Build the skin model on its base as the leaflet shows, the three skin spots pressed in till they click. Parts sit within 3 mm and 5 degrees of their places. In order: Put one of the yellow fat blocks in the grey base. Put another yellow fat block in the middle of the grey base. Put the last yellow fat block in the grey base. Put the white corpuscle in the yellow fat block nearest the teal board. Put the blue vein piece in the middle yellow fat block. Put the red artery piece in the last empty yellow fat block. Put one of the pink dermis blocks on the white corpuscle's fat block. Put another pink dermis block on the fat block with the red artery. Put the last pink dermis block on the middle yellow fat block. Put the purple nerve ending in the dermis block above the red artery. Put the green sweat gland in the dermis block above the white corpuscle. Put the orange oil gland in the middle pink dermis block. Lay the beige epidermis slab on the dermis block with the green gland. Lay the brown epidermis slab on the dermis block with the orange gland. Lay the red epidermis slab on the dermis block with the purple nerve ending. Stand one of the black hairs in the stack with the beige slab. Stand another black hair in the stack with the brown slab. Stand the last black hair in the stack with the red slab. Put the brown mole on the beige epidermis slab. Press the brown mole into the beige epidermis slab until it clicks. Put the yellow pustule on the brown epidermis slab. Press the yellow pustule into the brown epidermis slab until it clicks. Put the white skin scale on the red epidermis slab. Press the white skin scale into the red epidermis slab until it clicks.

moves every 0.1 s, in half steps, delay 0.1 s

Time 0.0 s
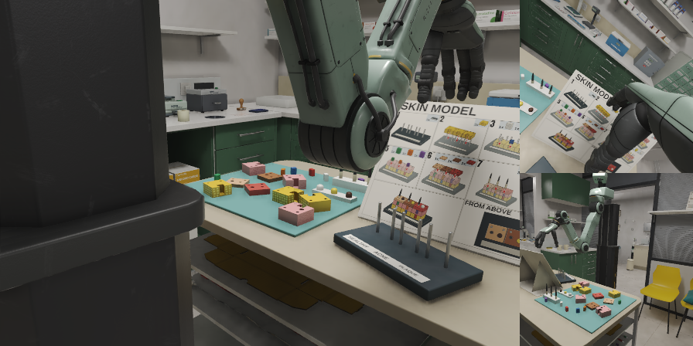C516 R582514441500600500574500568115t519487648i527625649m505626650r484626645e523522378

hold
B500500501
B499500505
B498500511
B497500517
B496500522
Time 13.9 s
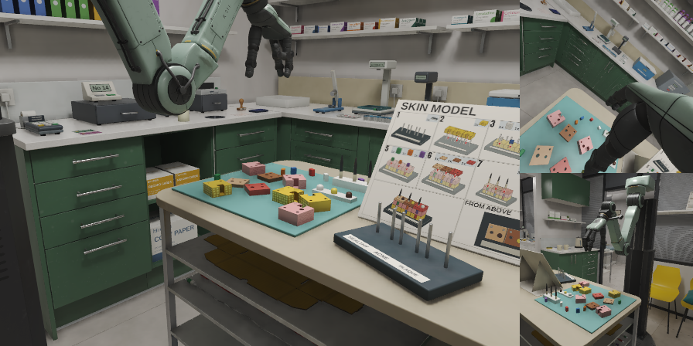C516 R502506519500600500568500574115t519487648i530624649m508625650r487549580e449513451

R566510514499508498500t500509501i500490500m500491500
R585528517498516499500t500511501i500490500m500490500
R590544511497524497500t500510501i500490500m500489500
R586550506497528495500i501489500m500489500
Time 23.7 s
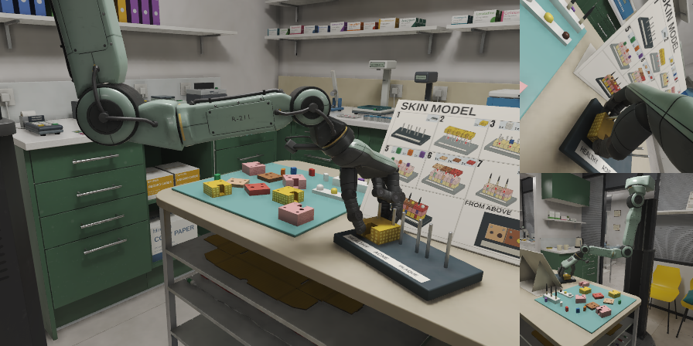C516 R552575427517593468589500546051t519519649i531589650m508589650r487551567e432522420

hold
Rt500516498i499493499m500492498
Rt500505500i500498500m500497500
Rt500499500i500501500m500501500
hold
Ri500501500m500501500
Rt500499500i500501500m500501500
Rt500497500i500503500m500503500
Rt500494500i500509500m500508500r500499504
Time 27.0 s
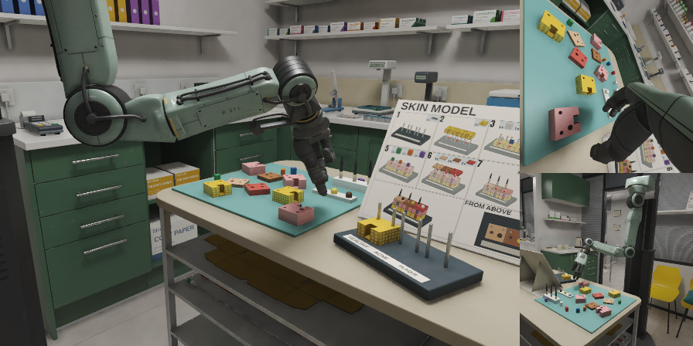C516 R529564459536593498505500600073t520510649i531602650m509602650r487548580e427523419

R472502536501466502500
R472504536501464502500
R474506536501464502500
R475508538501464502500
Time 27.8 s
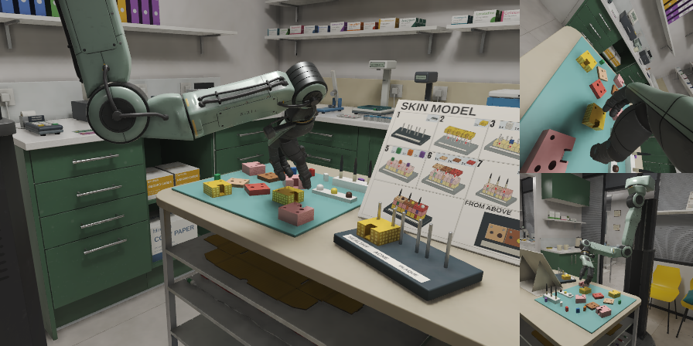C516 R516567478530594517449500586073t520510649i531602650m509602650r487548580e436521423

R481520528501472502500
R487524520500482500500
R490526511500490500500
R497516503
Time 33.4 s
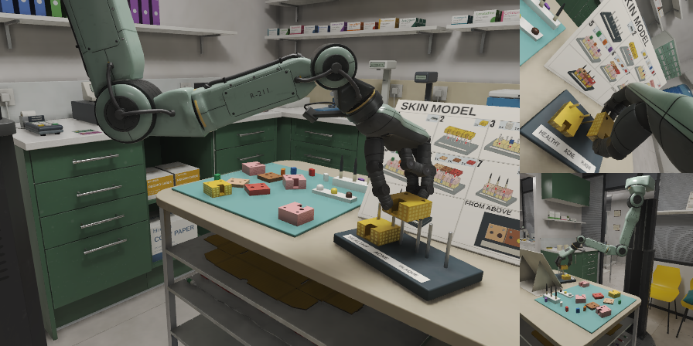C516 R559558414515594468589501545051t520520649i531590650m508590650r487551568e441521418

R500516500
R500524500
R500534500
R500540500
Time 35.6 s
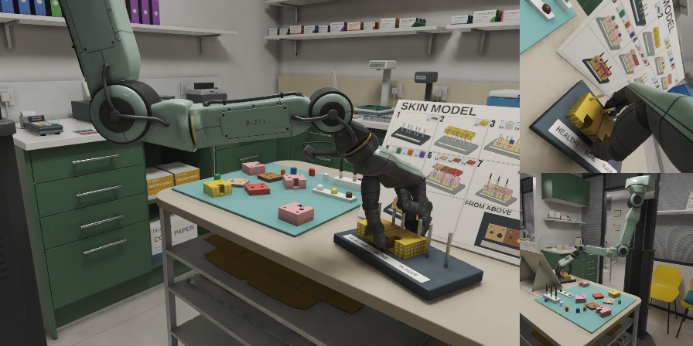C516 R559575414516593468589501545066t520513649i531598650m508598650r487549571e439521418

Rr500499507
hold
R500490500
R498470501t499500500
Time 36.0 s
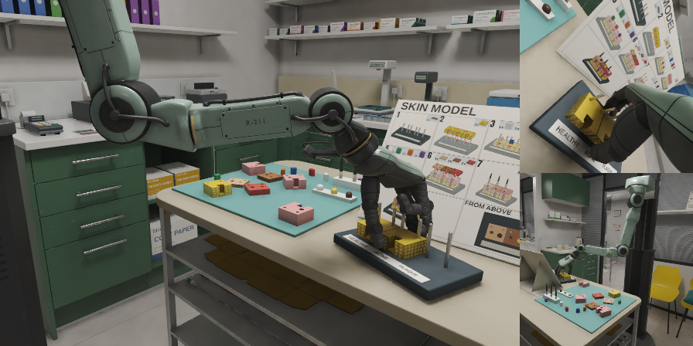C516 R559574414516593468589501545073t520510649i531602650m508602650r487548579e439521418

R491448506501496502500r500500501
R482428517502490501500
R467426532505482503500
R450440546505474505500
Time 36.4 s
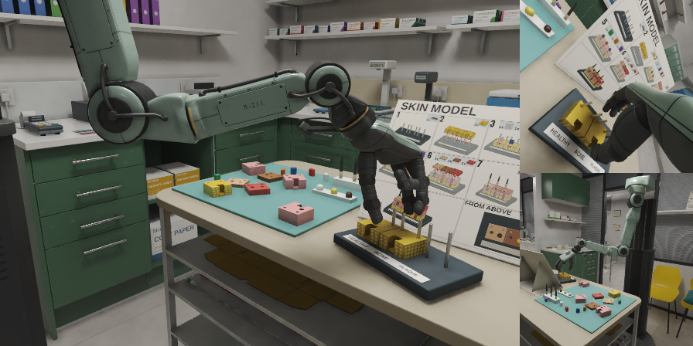C516 R555560418518594470585500552073t519510649i531602650m508602650r487548580e437521418

R441456557505468505500
R437468560506468507500
R439476560506468507500
R439484560506466507500
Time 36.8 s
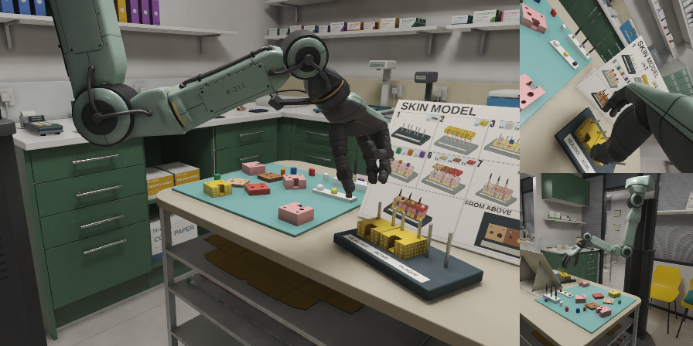C516 R542552431521595478570501571073t519510649i531602650m508602650r487548580e430522418

R439488560506466507500
R439490560506466509500
R438492562504466509500
R440494562504466509500
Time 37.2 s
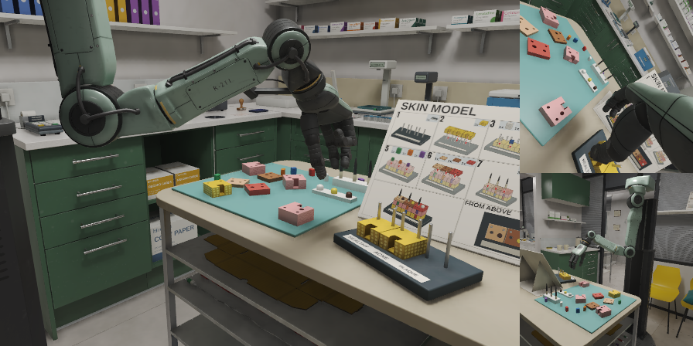C516 R528550444521597487550501587073t519510649i531602650m508602650r487548580e425523419

R440496562504466509500
R439500560504468509500
R439502560504468509500
R440504562504466509500
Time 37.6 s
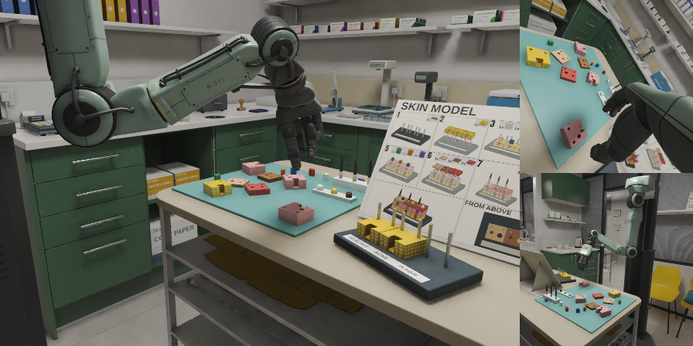C516 R516549456518598493530501595073t519510649i531602650m508602650r487548580e423523419

R440504562502466508500
R440506562502466508500
R440510562503466510500
R440512562503466510500
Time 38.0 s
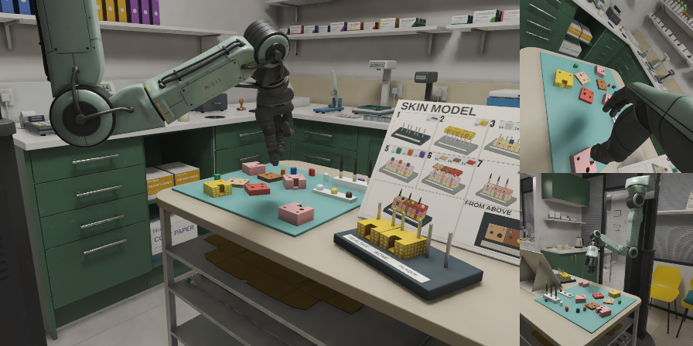C516 R501551471513599498501501600073t519510649i531602650m508602650r487548580e421523419

R440514562503466510500
R442516561500466508500
R440518562500466508500
R440524563501468510500
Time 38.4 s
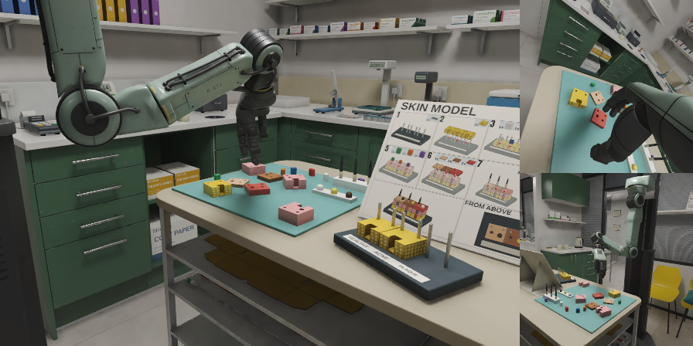C516 R489554483509600500479502598073t519510649i531602650m508602650r487548580e422523419

R440530563499468511500
R440538562498466509500
R445546556500470506500
R455556547500476506500
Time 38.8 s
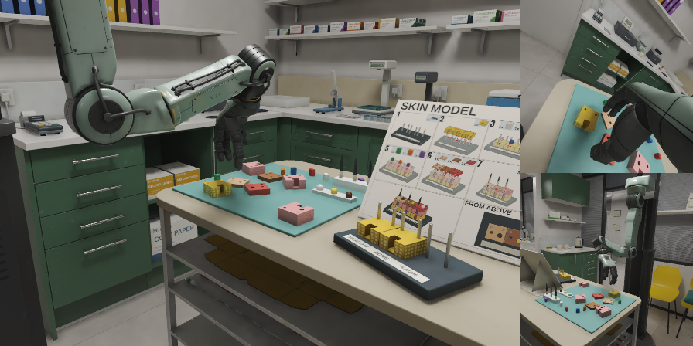C516 R476561497503600499455502589073t519510649i531602650m508602650r487548580e425523422

R469554531502482506500
R484544517
R495530505502498501500
hold
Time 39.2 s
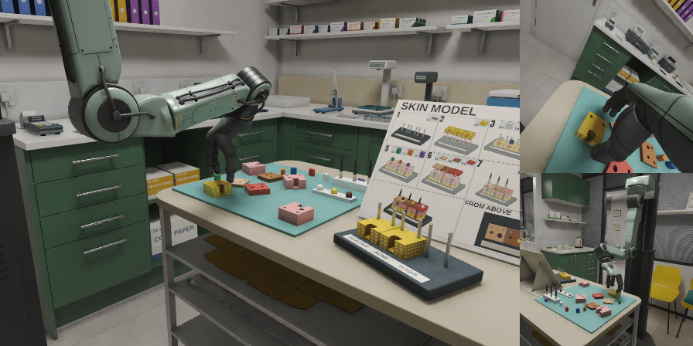C516 R470572502500600499446500584073t519510649i531602650m508602650r487548580e426522424

R500502500
hold
hold
R498514501t500503500i500497500m500496500
R498524501499500498500t500505500i500496500m500495500
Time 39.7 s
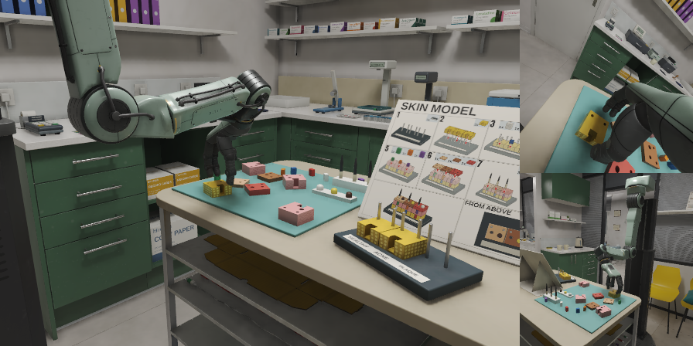C516 R470573502500600500446500584073t519510649i531602650m508602650r487548580e426522424

R500524500i500496500m500495500
R500516500t500504500i500495500m500495500
R500508500t500504500i500495500m500495500
Rt500504500i500495500m500495500
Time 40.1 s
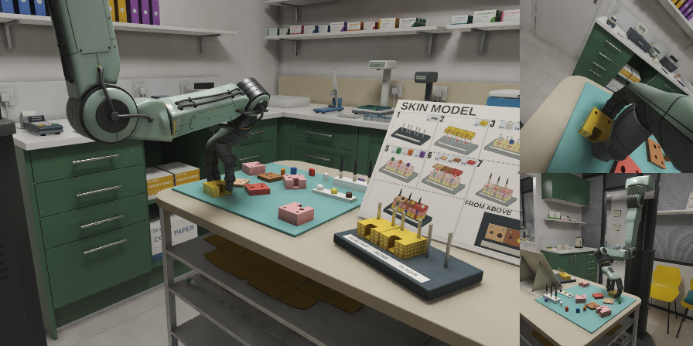C516 R470578502500600499446501584064t519514649i531597650m508597650r487548580e426523424

Rt500504500i500495500m500495500
Rt500504500i500495500m500495500
Rt500504500i500495500m500500499
Rt500501500i500499500m500499500
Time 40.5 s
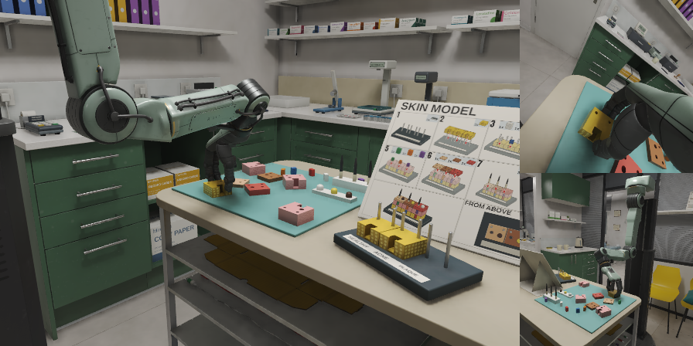C516 R470578503500600500446501584054t519518649i531591650m508591650r487548580e426523424

Rt500508499i500497499m500496499r500500498
R502498499t501515498i499493499m500492499r500500496
R507482494500502500500t501520496i499490498m500490497
R514464484500508500500t501519497r500500496
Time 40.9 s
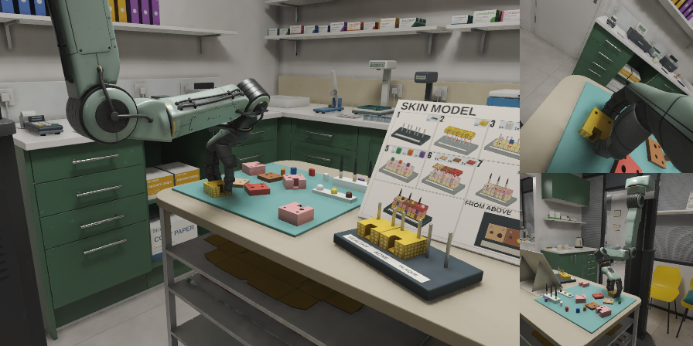C516 R471576502501600500447501585051t519520649i531590650m508590650r487548577e426523424

R535460462500518500500t501520496i499489498m499489497r500500497
R556462438500526500500r500500497
R567466424501532502500r500501497
R572470421498534501500r500501497
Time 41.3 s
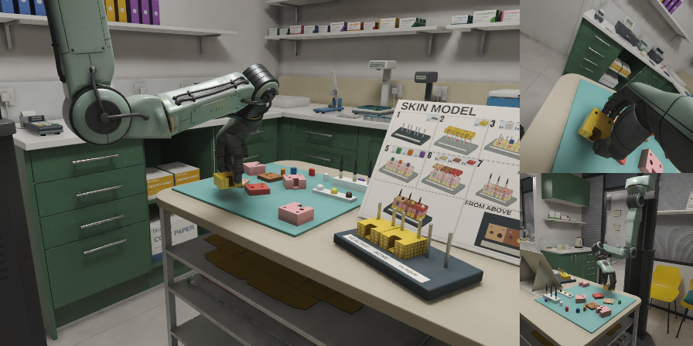C516 R482568490500600501463499593051t519520648i531590650m508590650r487548573e424523421

R573474423498536499500
R573476423498536499500r500501497
R572480421498534501500
R574480420498534501500
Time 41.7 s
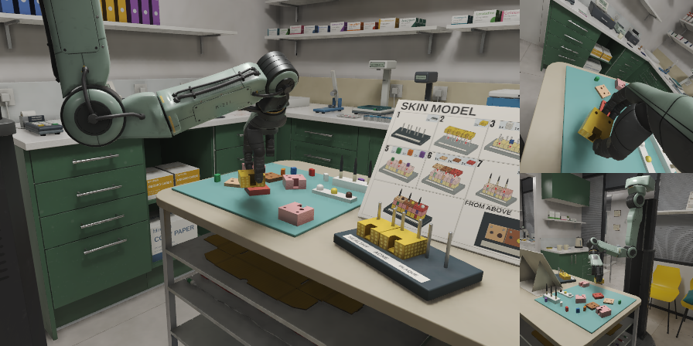C516 R496563475500600501486499599051t519520648i531590650m508589650r487550570e424523420

R574480420496536499500r500501498
R574482420496536499500
R574482420498536499500
R574484420498536501500
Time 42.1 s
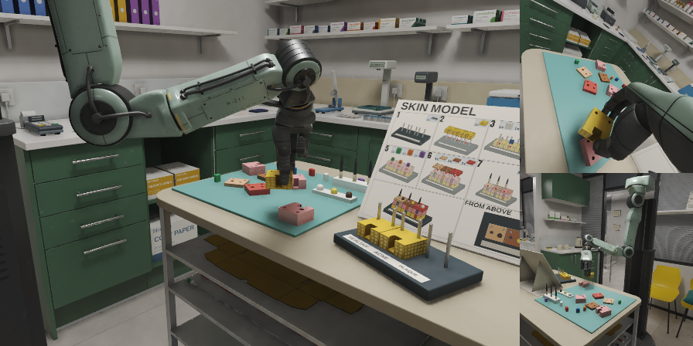C516 R512558457500600501514500599051t519520648i531590650m508589650r487551568e429522420

R574484420498536501500
R576486420498536499500
R575486418498536499500
R574486418498536499500
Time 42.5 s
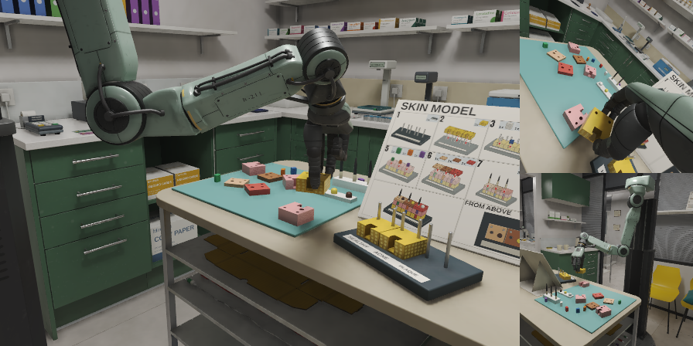C516 R530555437499600501543500590051t519520648i531590650m508589650r487551567e440521416

R574488420498536499500
R574490420498536499500
R576490420498536499500
R575492418498536499500
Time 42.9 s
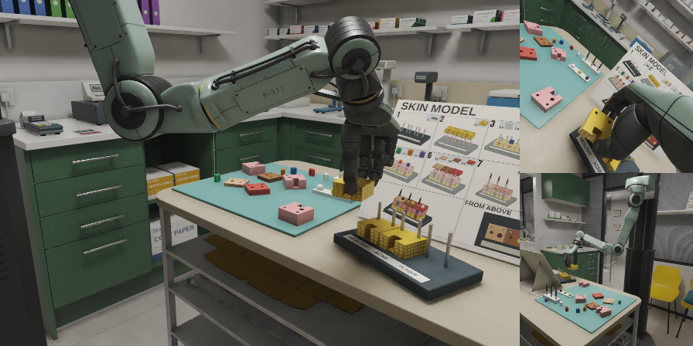C516 R547552419499600500566500575051t519520648i531590650m508589650r487551567e450518411

R575494418498536499500
R574498420498536499500
R570502428499534498500
R560508437499530498500
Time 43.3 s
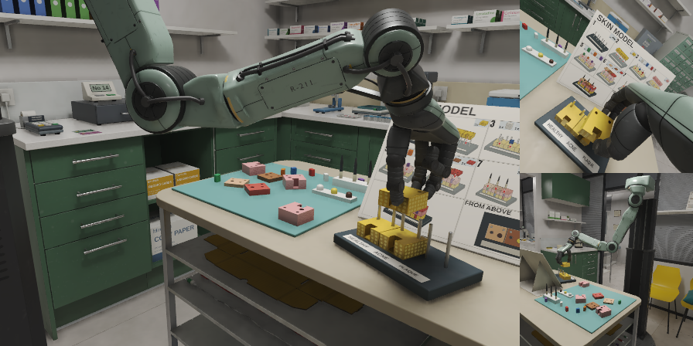C516 R563552401499600501584500555051t519520648i531590650m508589650r487551567e461513406

R540516456498520499500
R522522475498512499500
R510514491
R502504499
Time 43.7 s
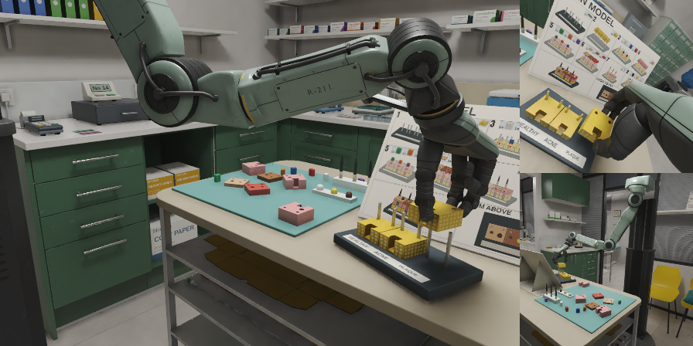C516 R569556395499600500589501546051t519520648i531590650m508589650r487551567e464511403

hold
hold
R500506500500498500500
R498514499
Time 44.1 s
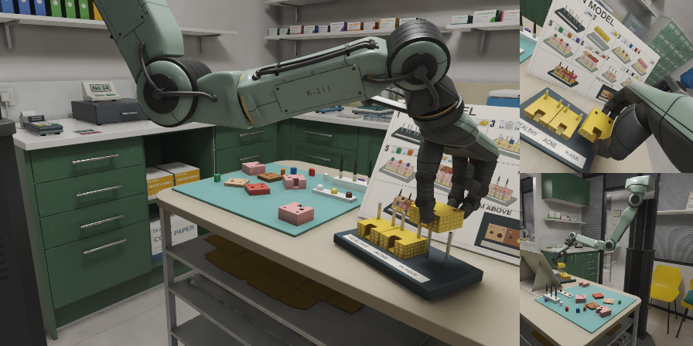C516 R569556395500600500589500546051t519520648i531590650m508589650r487551567e464512404

R498514499502498499500
R498514501
R500524500
R501536502
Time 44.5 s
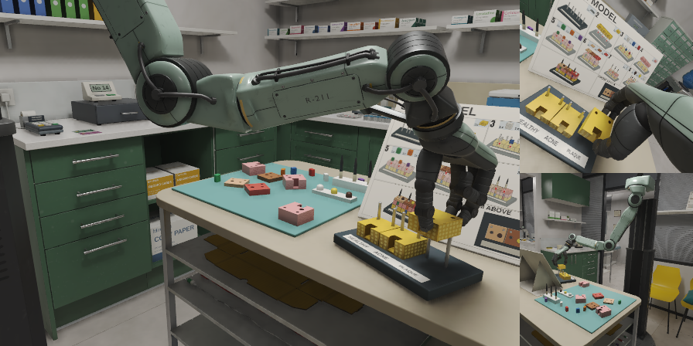C516 R569561394500600501588500547051t519520648i531590650m508589650r487551567e464512403

R501538502
R500538500
R500538500
R498538501
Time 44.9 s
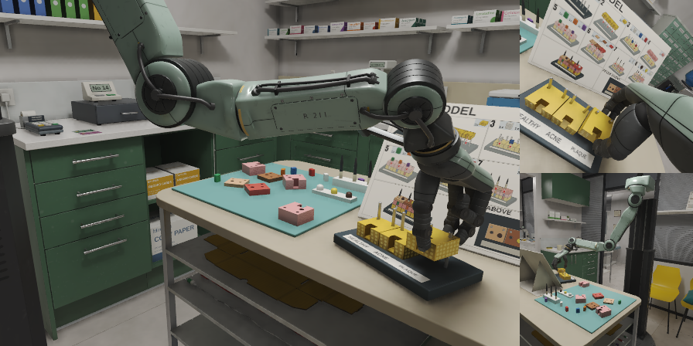C516 R569569395499600501588500547051t519520648i530590650m508589650r487551567e463512403

R498528501
R500516500
R500506500
hold
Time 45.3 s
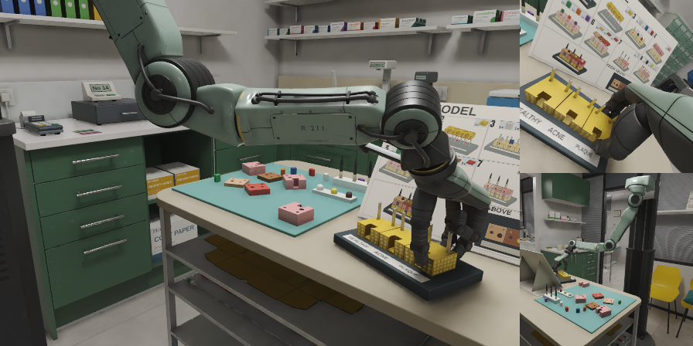C516 R569574395500600501588500547051t519520648i530590650m508589650r487551567e463512403

R500500500
hold
Rt500515498i499492499m500492498r500501500
Rt500505500i500497500m500497500r500501500
Rt500499500i500501500m500501500r500499500
Rr500499500
Ri500501500m500501500
Rt500499500i500501500m500501500
Rt500498500i500503500m500503500
Rt500494500i500508500m500508500r500499503
Rt500494500m500508500r500499506
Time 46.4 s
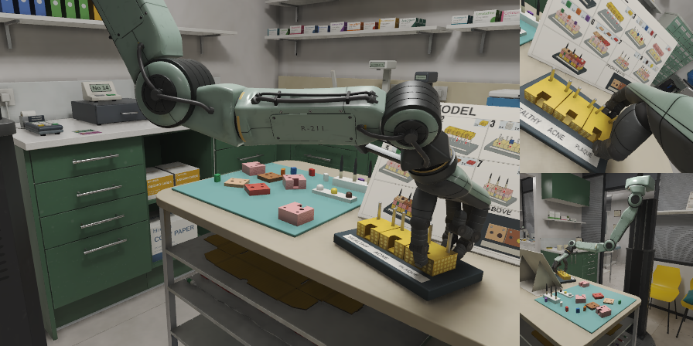C516 R569574395500600501588500547057t519516649i531593650m508593650r487551567e463512403

Rt500497500r500499506
Rr500499507
Rr500499506
R500498500r500499505
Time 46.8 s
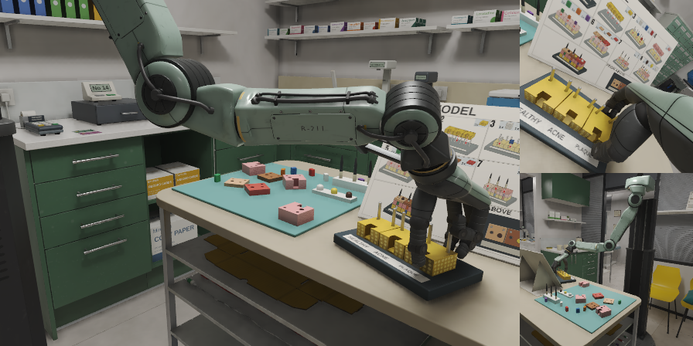C516 R569574395500600501588500547068t519512649i531599650m508600650r487549574e463512403

R500484500r500500503
R500466500
R498446501
R498432501
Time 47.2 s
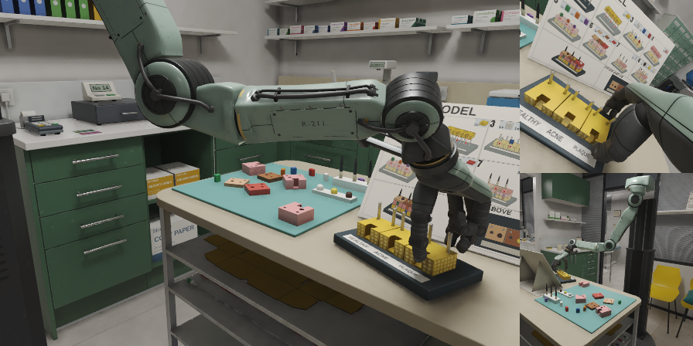C516 R569569395500600501588500547068t519512648i531599650m508600650r487549579e463512404

R500440500
R502460499
R500492500
R500516500
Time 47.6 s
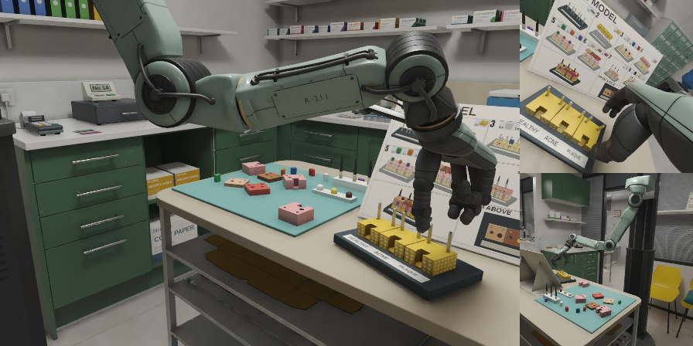C516 R569558394500600500588500547068t519513649i531599650m508600650r487549579e464512403

R500518500
hold
hold
hold
Rt501499500i500502500m500499500
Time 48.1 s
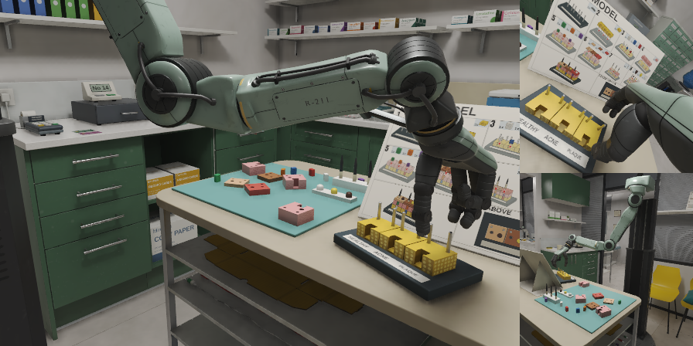C516 R569561394500600501588500547068t519512648i531599650m508600650r487549579e464512403

Rt500494501i497508501m499488497
Rt500485501i493517501m498465477
Rt500479499i493521499m499457454
Rt501481498i493517497m501467450
Rt500488498i495509497
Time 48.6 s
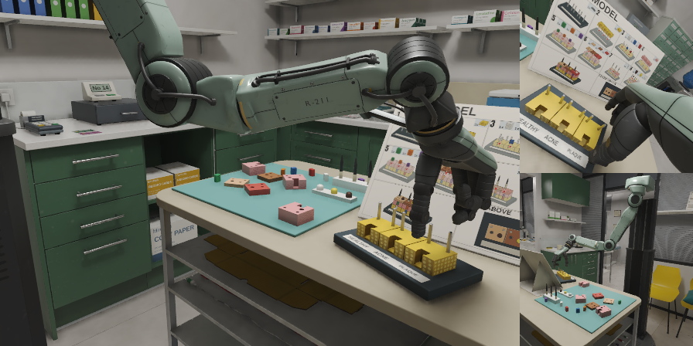C516 R569561394500600501588500547073t519499649i525616651m506566627r487549579e464512403

hold
Rm500499493
Rm500500495
hold
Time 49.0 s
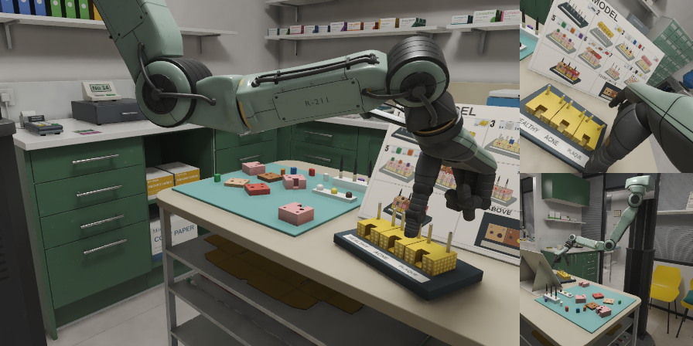C516 R569561394500600501588500547083t519487647i520625648m508552594r487549579e464512403

Rt501504501i500498501
R499488504t501508501i500489502
R499470511500498500500t500511501i499486502
R494456531500492500500t500511500i500485501
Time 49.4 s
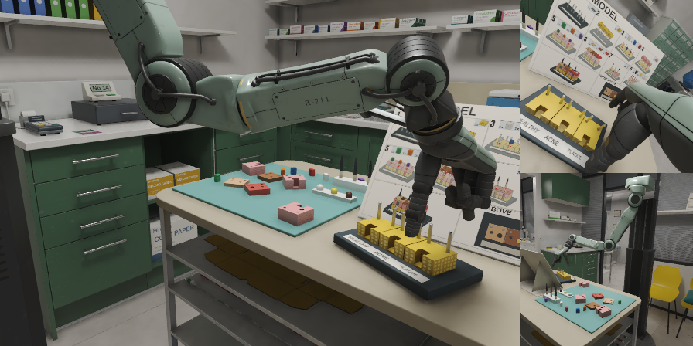C516 R569560395500600501588500547077t520491648i520622649m508552590r487549579e464512403

R489450559500486500500t500511500i500489500
R486456580500482500500t500511500i500489500
R485466593500478500500t500511500i500489500
R484476597502476499500t500512500i500489500
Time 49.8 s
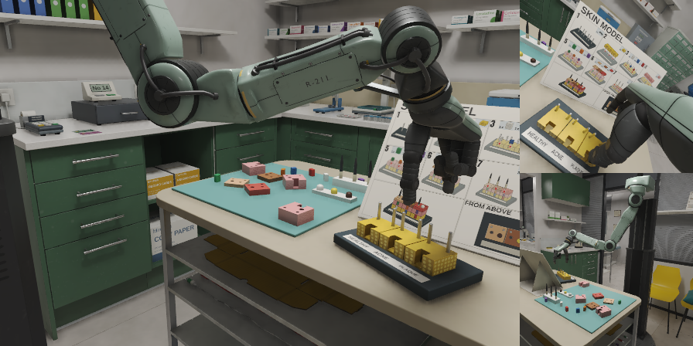C516 R567550406500600500583500555055t520504649i520604650m508552590r487549579e463513407

R485484599502476499500t500512500i500489500
R483490600502476499500t500511500i500489500
R483494600502476501500t500510500i500489500
R483496600502478501500t500509500i500495500
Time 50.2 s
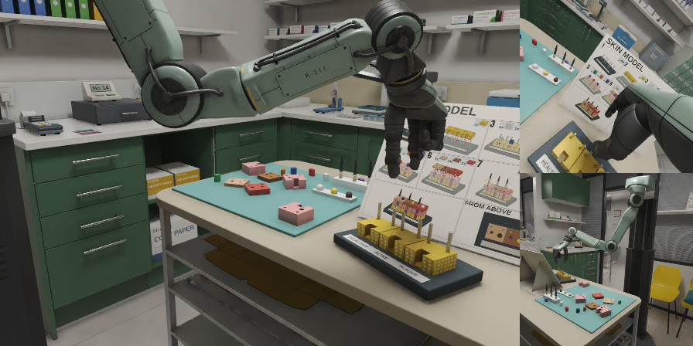C516 R562546431501600501570499571032t520520649i520589650m508552590r487549579e463513415

R484500602502478499500t500499500
R484502602502476499500t500504500i501493499m500500498r500500499
R483504600502476499500t500499500i500497500m500501500r500500501
R483506600502476499500t500505500
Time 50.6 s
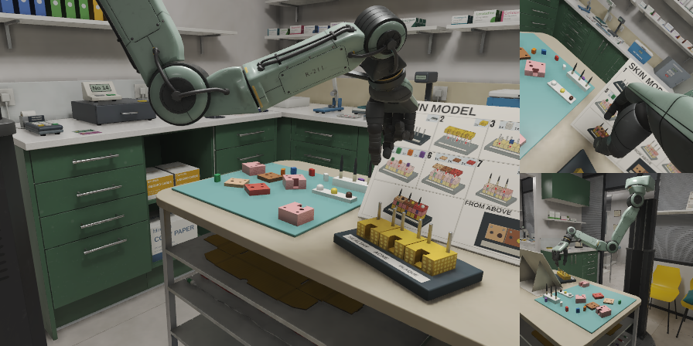C516 R559545454501600501556499583024t520525649i520583650m508552589r487549579e463513422

R483510600504476499500i500498500m500500501r500500501
R483512600504476499500t500511498i501490498m500500497r500500497
R483512598502476499500t500502500i500501500m500499500r500500499
R484514597502478499500m500500501
